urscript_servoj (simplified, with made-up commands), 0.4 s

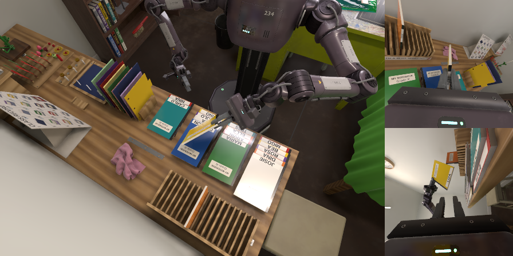R joints 15 78 -93 106 72 39 -26, 362 -244 68, 70 67 24, 18 15 -97, 20. L joints 73 40 -56 102 -54 -10 -57, 607 -7 275, 52 -69 -50, -46 -72 52, 6. Torso joints 623. Base. Camera 929 99 950, -37 -23 -90, -40 92 -8
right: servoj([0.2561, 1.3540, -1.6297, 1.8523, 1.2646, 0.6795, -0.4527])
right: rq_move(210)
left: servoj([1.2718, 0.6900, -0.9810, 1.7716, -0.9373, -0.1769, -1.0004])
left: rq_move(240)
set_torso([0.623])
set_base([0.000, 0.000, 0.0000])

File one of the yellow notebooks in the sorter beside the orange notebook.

right: servoj([0.1878, 1.4316, -1.6513, 1.7772, 1.2623, 0.6120, -0.3919])
left: servoj([1.2841, 0.7036, -1.0461, 1.8725, -0.8606, -0.5028, -1.0398])
left: rq_move(254)
set_base([0.000, 0.000, 0.0002])
